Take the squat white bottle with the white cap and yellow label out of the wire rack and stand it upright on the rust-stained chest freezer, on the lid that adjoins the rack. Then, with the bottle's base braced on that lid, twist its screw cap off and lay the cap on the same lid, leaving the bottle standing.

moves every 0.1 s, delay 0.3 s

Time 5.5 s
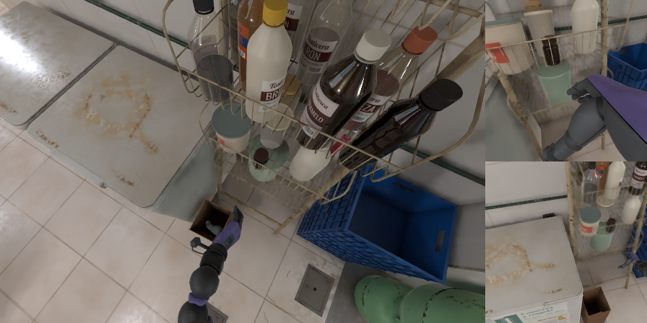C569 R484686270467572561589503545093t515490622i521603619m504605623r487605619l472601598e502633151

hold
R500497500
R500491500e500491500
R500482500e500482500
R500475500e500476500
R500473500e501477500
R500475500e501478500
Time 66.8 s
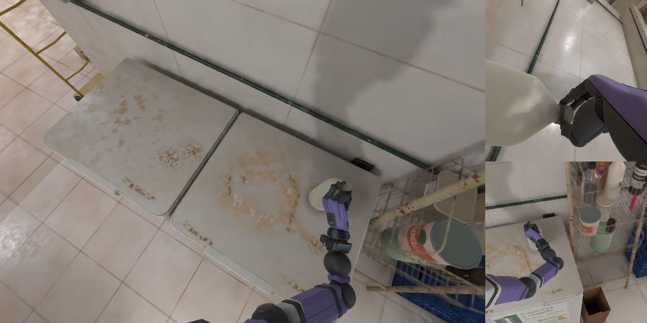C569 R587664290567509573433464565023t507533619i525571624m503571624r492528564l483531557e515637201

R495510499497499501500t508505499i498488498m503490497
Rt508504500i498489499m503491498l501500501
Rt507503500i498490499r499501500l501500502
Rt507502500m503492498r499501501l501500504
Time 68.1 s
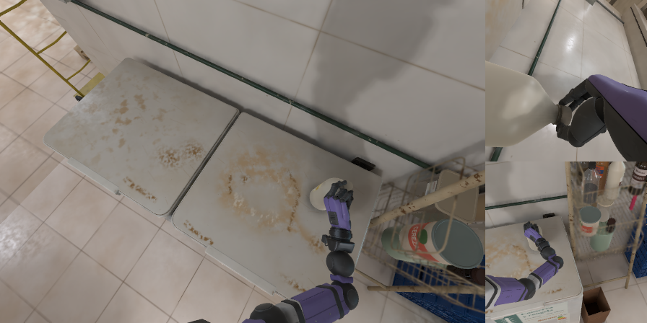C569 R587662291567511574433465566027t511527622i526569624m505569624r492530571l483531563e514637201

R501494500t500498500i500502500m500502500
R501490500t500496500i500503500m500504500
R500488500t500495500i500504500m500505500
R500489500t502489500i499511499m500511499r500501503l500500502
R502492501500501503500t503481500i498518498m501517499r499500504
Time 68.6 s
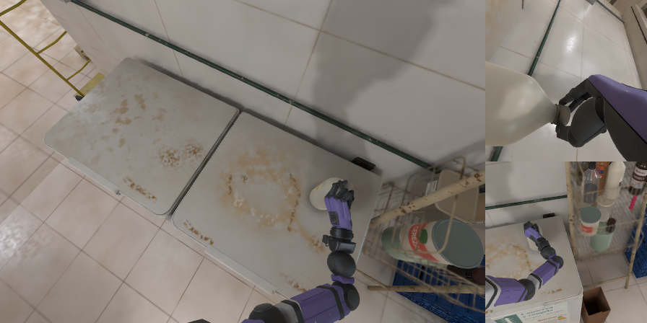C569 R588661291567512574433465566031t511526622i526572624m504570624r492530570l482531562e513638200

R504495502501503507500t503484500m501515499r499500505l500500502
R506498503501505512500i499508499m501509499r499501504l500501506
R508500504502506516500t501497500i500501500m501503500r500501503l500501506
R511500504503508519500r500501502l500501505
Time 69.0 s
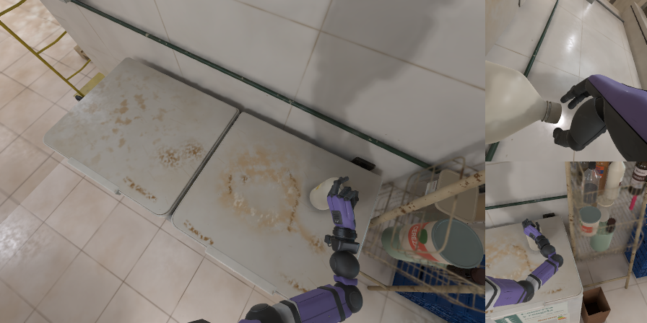C569 R588656291567514573435463567060t513511622i524587623m505585623r492530574l482531564e511639200

R511500504505509521500
R511499504506510523500
R512497503506511524500
R513495503507512525500
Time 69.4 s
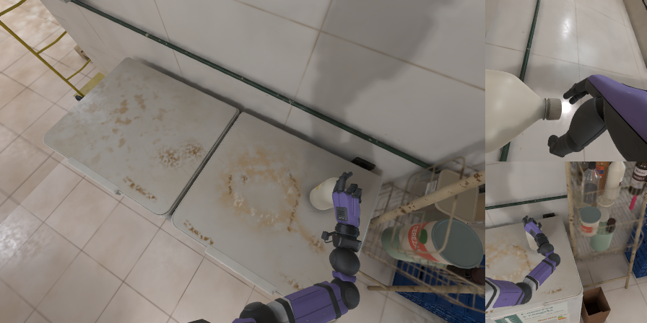C569 R592656292569525568449450570070t515505622i524590622m506590623r491531578l482532569e508640201

R514494503508513527500
R516494504509515529500
R516494504509516531500
R516494504509517532500
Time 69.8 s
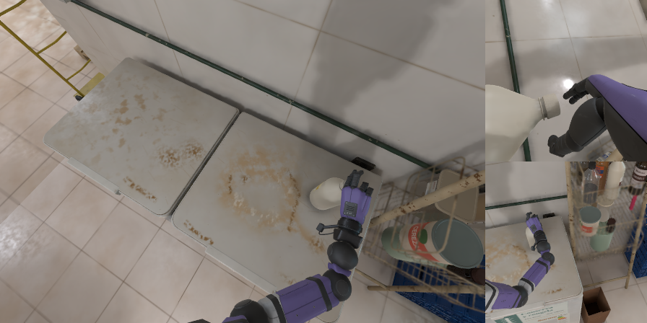C569 R597656293566545560485430570070t515505622i524590622m506590623r491531578l482532570e502642202

R516494503509518532500
R513494503510519532500
R511494503510519532500
R509495502510519532500
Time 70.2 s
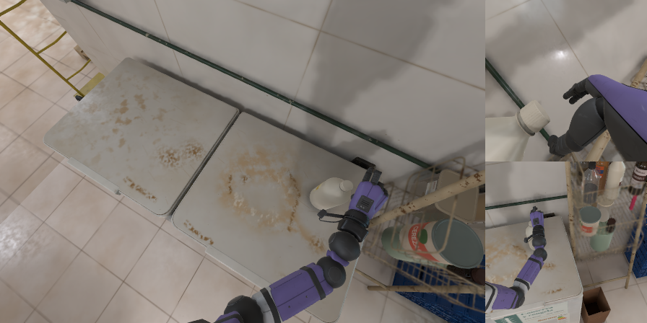C569 R603654294554565554533425558070t515505622i524590622m506590623r491531578l482532570e500642205

R508495501510519532500
R506496501511519532500
R506495501511519532500
R505495500511520532500
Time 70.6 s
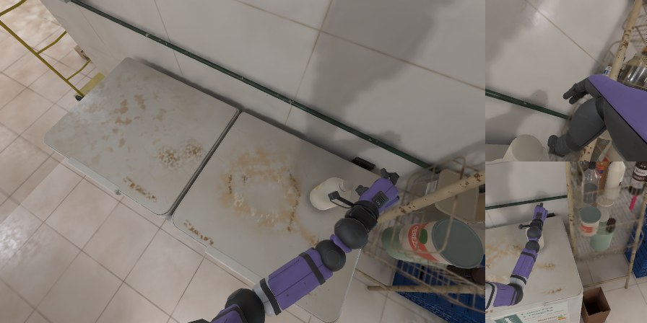C569 R606652295537577552571441537070t515505622i524590622m506590623r491531578l482532570e501641208

R505493499510520531500
R504493499509521531500
R503492498509522531500
R500492500508523530500
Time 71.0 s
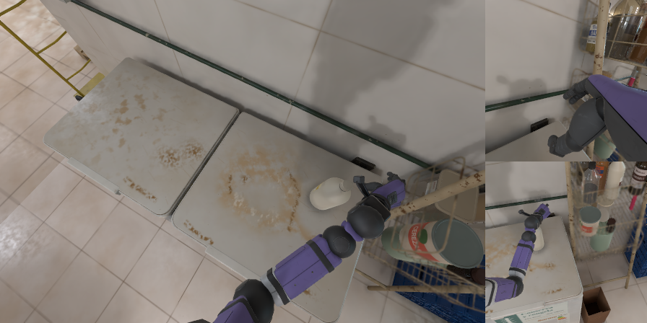C569 R608650296513580559598482503070t515505622i524590622m506590623r491531578l482532570e509637216

R499493499506523527500
R498494501504518520500
R498496500502512513500
R499499499501509509500
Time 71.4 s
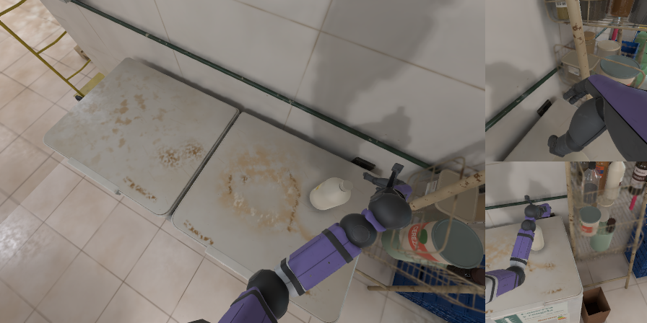C569 R608647296500575566595521476070t515505622i524590622m506590623r491531578l482532570e515633220

R500498500501508508500e505488518
R499499500501508508500e507484524
R499499501501508508500
R500500500500509508500
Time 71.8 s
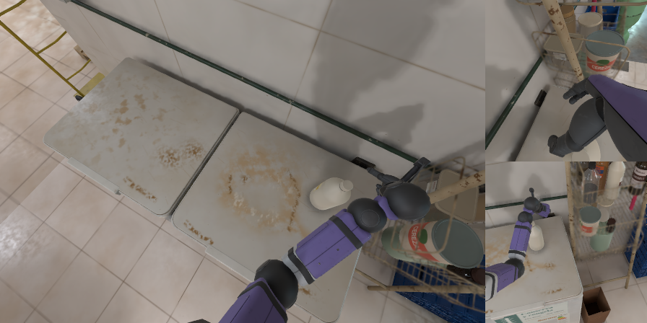C569 R607645296497571570581543460070t515505622i524590622m506590623r491531578l482532570e519628226

R499500501500511509500
R497499502500512509500
R497502501500510508500
R499500501500506505500
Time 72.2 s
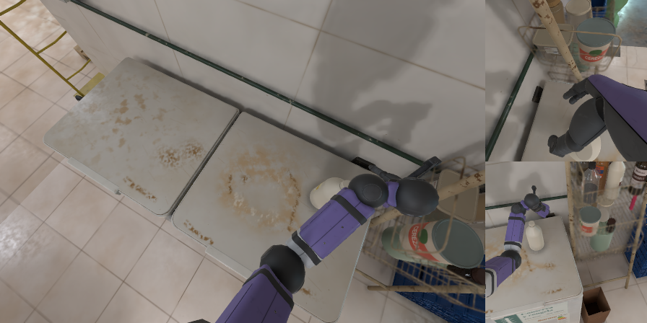C569 R605644296498569572570553452070t515505622i524590622m506590623r491531578l482532570e522621235

hold
hold
hold
hold
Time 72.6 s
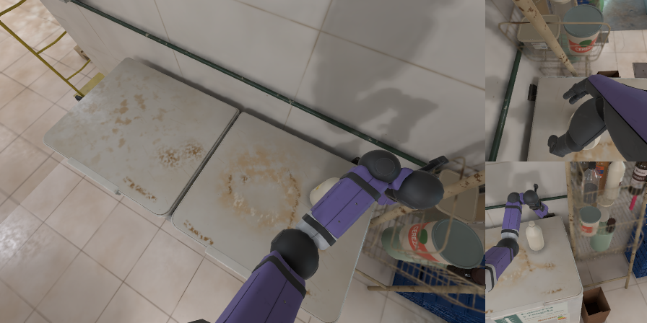C569 R604644297500568573557560444070t515505622i524590622m506590623r491531578l482532570e527612243

hold
R501500501
R501499502500501501500
R500499503501502501500
R500498505503503502500
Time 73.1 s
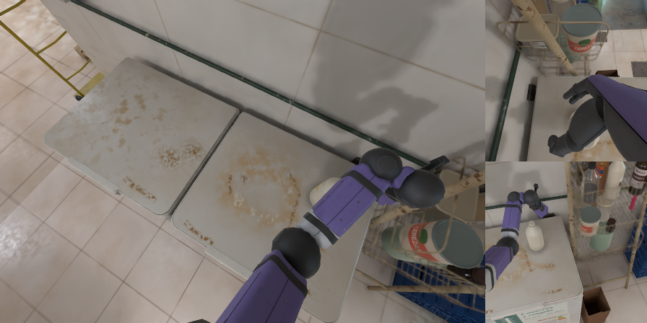C569 R604644297500568573557560444070t515505622i524590622m506590623r491531578l482532570e527612243

R500499505504503503500
R501497507504504504500
R500498508504505504500
R499497509505506505500
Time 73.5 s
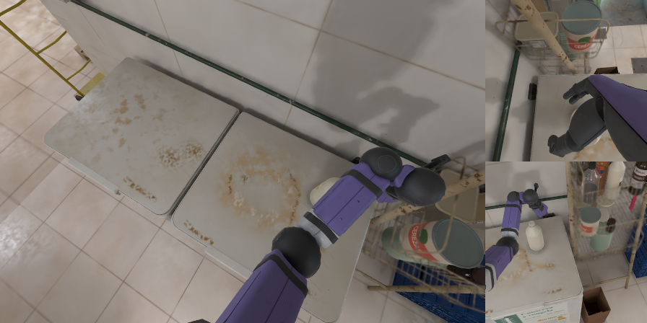C569 R604643299500567575554563444070t515505622i524590622m506590623r491531578l482532570e527612243

R498499508505507506500
R498498509505508507500
R497499509504508508500e499501497
R495498509503509509500e501501498
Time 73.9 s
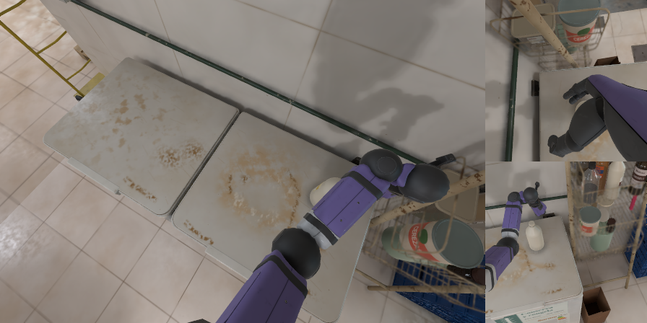C569 R604642302502562578545569444070t515505622i524590622m506590623r491531578l482532570e527612243

R494499508503509510500e499500498
R492500507502510510500e500502498
R492501505501511510500
R491501503499511510500
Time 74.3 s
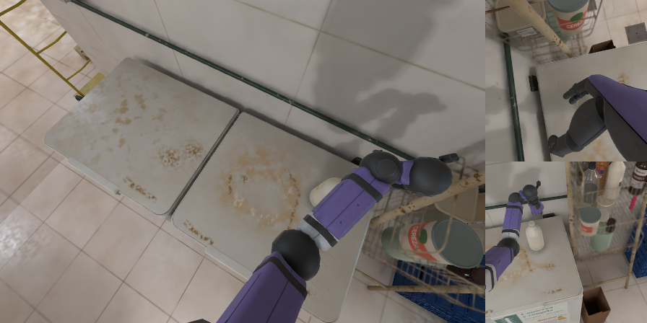C569 R603642307504558581527577443070t515505622i524590622m506590623r491531578l482532570e527613242

R491502502498512510500
R491503500497512510500
R490503499496512509500
R490504496495512508500
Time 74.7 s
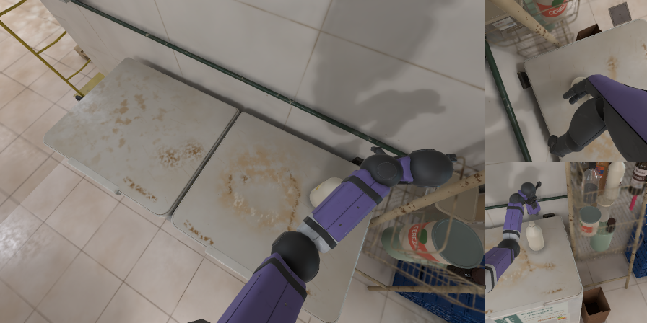C569 R599642308509560579507579439070t515505622i524590622m506590623r491531578l482532570e527614241

R490504495495513507500
R491504494494512506500
R492503493494511505500
R493503492493511504500
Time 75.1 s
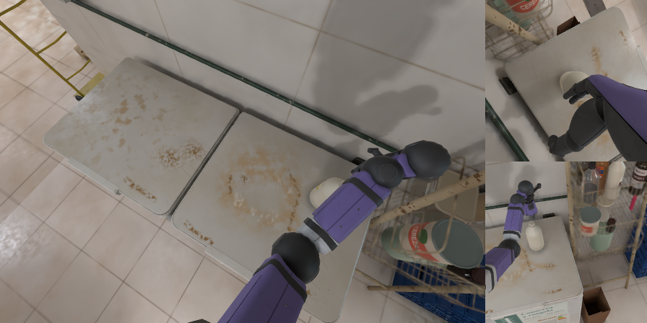C569 R596644307514566574489575435070t515505622i524590622m506590623r491531578l482532570e527614240

R494503492493511503500
R495503492494509502500
R496502492495508501500
R497502493495507501500
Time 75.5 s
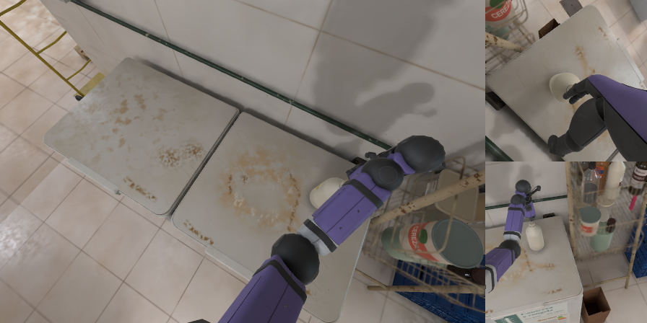C569 R593645304521574565474568431070t515505622i524590622m506590623r491531578l482532570e527614240

R498501495496506500500
R498501495497505500500
R498501496498503500500
hold
